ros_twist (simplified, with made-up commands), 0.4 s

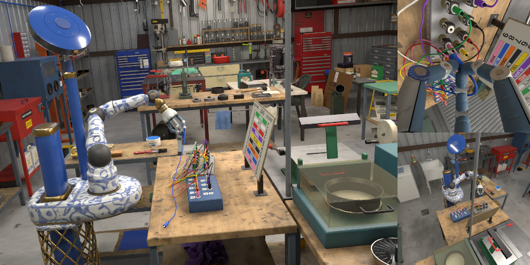R 455 310 1137, 58 -21 -79, 72 -32 62, 5, tips 0 -17 147, 7 0 142, -7 0 142. Base. Camera 471 -1662 1685, 3 96 -27, 100 -6 -7

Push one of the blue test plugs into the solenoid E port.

twist: {linear: {x: 0.078, y: -0.001, z: -0.137}, angular: {x: -0.18, y: -0.03, z: 0.19}}
gripper: {position: 0.007}
thumb: {thumb_x: 0.000, thumb_y: 0.000, thumb_z: 0.000}
index: {index_x: 0.000, index_y: 0.000, index_z: 0.000}
middle: {middle_x: 0.000, middle_y: 0.000, middle_z: 0.000}
cmd_vel: {linear: {x: 0.000, y: 0.000}, angular: {z: 0.000}}
